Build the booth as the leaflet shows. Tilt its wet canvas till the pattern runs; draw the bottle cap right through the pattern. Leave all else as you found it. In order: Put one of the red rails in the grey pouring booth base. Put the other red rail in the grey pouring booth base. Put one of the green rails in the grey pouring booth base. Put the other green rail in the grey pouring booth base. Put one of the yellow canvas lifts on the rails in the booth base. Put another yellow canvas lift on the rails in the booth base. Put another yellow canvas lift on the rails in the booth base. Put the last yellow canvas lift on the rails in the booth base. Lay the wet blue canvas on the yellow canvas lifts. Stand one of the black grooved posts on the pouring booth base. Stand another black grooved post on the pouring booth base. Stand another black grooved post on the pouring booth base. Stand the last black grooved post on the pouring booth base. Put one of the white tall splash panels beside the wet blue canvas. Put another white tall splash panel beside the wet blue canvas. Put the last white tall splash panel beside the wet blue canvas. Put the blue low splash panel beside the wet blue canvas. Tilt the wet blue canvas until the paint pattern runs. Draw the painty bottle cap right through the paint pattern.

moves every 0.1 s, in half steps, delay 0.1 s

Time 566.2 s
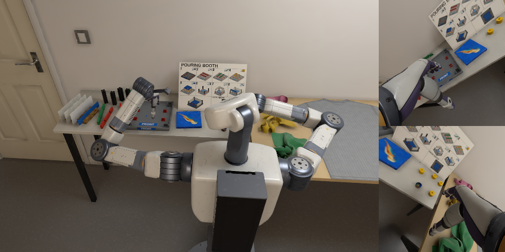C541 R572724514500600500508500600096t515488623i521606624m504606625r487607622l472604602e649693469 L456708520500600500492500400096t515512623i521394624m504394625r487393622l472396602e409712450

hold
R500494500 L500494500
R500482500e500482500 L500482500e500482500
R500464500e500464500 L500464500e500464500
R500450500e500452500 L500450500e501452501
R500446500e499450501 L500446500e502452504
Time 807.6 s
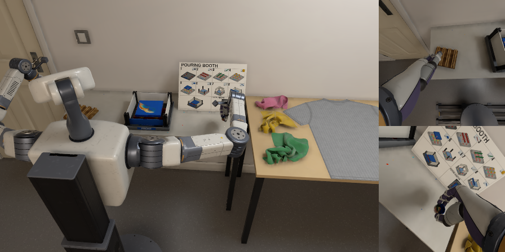C541 R548740548500600500482500598025t515526624i524566626m506566625r491541557l479541552e545691443 L323702543547584472524458413029t556396574i527357597m505346602r482355598l460378585e283691465

R404462515500506500500e496490516
R390486518499506501500r500502499
R387496518499506501500
R385500518500506500500
R386500517500506500500
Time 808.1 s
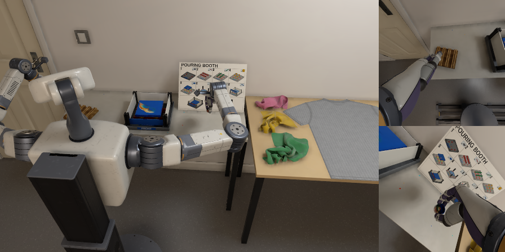C541 R524730551500600500487500599025t515526624i524566626m506566625r490543556l478542551e544688447 L323703543547584472524458413029t556396574i527357597m505346602r482355598l460378585e283691465

R386500517500506500500
R386500517500506500500e469506551
R387500518500508500500e465508552
R387500518e459510555
R386502517499506501500e452510560
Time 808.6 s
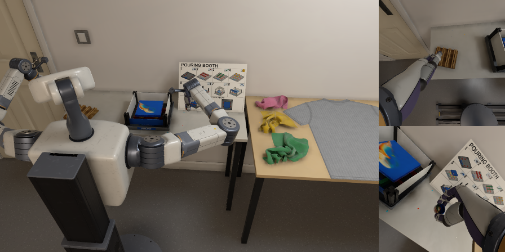C541 R495730556500600500493500600025t515526624i524566626m506566625r490543556l478542551e537691460 L323702543547584472524458413029t556396574i527357597m505346602r482355598l460378585e283691465

R387500515500506500500e447508560
R387500515500508500500e440508561
R387498518500506500500e436504560
R387500518500506500500
R387502515500506500500
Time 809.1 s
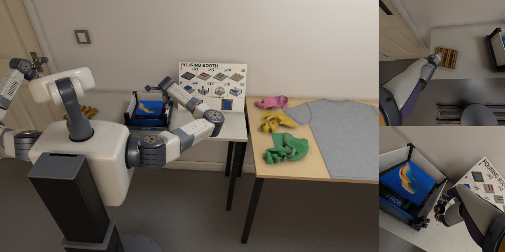C541 R465730561500600500499500600025t515526624i524566626m506566625r490543556l478542551e522693476 L323703543547584472524458413029t556396574i527357597m505346602r482355598l460378585e283691465

R387500515500506500500
R387498518500506500500
R392510516501506501500e409502544
R399530515501506501500e413506534
R421548511500506500500
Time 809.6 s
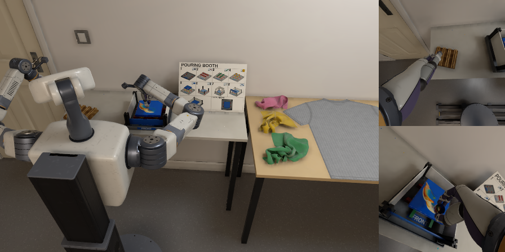C541 R436730565500600500504500600025t515526624i524566626m506566625r490543556l478542551e500694490 L323703543547584472524458413029t556396574i527357597m505346602r482355598l460378585e283691465

R456560506
R484550502
R497526500
R500506500
hold
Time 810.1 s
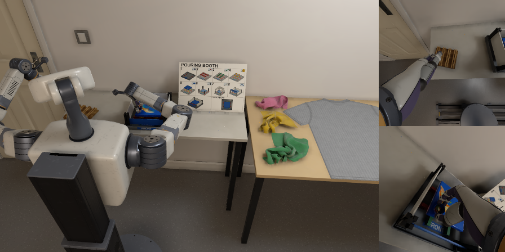C541 R424742567500600499507501600025t515526624i524566626m506566625r490543556l478542551e489698492 L323703543547584472524458413029t556396574i527357597m505346602r482355598l460378585e283691465

hold
R500504500
R501508499
R501510499
R500508500
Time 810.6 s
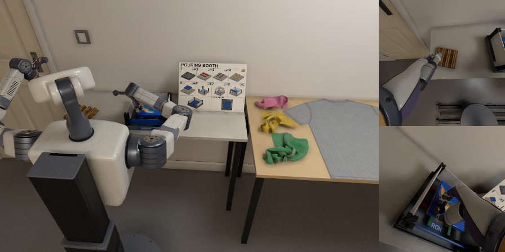C541 R424743567500600500507500600025t515526624i524566626m506566625r490543556l478542551e490699492 L323703543547584472524458413029t556396574i527357597m505346602r482355598l460378585e283691465

R500504500
hold
hold
hold
R500502500
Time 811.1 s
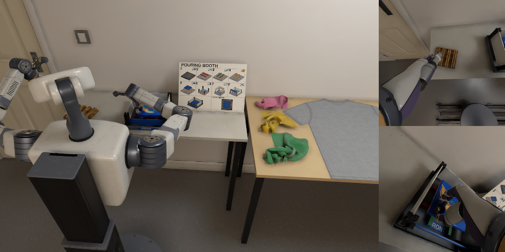C541 R424744567500600500507500600025t515526624i524566626m506566625r490543556l478542551e490699492 L323703543547584472524458413029t556396574i527357597m505346602r482355598l460378585e283691465

hold
R500502500
R504502504
R513502512
R519502518
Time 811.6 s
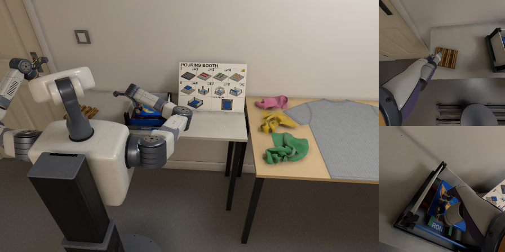C541 R425744567500600500507500600025t515526624i524566626m506566625r490543556l478542551e490700492 L323703543547584472524458413029t556396574i527357597m505346602r482355598l460378585e283691465

R522502520
R520502519
R522502520
R522502520
R523502519
